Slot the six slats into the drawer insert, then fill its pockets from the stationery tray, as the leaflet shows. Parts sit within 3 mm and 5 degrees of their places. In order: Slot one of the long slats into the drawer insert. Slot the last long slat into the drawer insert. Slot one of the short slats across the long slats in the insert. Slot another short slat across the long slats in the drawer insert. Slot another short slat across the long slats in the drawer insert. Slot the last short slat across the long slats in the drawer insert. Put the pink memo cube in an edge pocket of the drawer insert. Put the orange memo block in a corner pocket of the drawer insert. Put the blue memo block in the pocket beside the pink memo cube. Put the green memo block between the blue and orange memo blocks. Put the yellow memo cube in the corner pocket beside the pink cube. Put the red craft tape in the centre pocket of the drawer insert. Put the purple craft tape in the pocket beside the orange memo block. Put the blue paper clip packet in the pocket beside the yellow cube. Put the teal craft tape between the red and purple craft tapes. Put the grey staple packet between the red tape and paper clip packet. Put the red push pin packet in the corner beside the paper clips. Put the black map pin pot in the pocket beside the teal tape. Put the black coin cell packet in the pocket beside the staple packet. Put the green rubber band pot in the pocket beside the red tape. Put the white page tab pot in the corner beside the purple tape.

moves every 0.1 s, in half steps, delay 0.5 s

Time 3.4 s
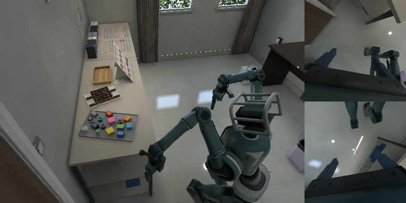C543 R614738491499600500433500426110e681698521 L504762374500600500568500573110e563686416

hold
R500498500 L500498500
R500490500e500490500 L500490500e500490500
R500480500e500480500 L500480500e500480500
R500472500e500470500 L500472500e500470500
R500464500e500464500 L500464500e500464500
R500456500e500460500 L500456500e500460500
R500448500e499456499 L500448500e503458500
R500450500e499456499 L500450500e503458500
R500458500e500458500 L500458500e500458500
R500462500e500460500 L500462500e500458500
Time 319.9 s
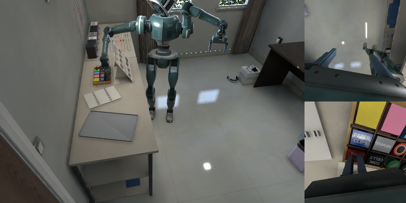C543 R386788637500600500439500579012e394695702 L634699609500600500401500515110e566623634

R497502503
hold
R497502503
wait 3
R499498502
R499494502
R500486500
R501480498
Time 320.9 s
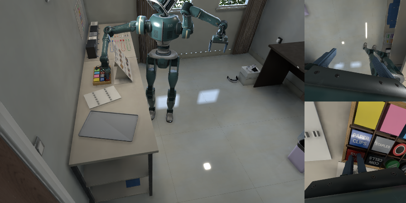C543 R386788638500600500439500579012e394695702 L634699609500600500401500515110e566623634

R501480498
R501482498
R498484499
R498488499
R500494500
hold
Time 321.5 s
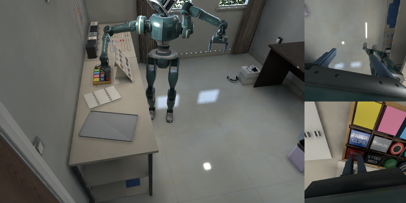C543 R385785638500600500439500579012e393693703 L634699609500600500401500515110e566623634

hold
hold
hold
R500484500
R500464500500500500506
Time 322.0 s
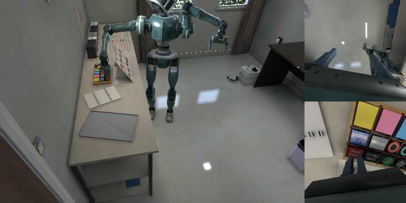C543 R385781638500600500439500579012e393691704 L634699609500600500401500515110e566623634

R500444500
R502432501500500500516
R503440503
R506456502500502500521
R507466504
R506472505500500500519
R505478504
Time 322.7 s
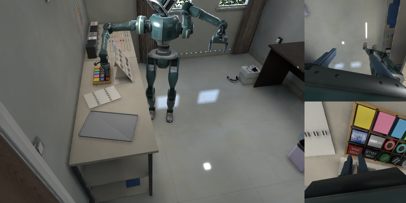C543 R386774638500600500439500579018e393687706 L634699609500600500401500515110e566623634

R504484501
R502490501
hold
hold
hold
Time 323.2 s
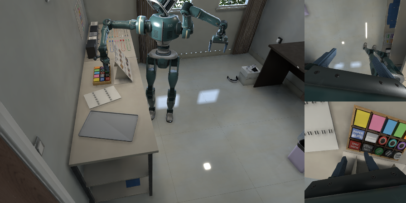C543 R387762639499600499439500579057e393679709 L634699609500600500401500515110e566623634

hold
hold
hold
hold
hold
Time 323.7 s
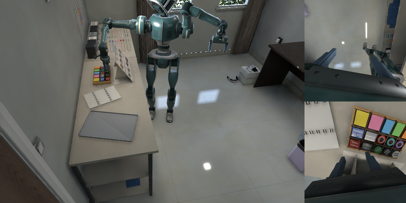C543 R388759639499600499439500579060e393678710 L634699609500600500401500515110e566623634

hold
hold
hold
hold
hold
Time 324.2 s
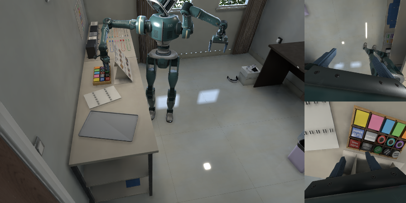C543 R388760639499600499439500579060e393678710 L634699609500600500401500515110e566623634

done
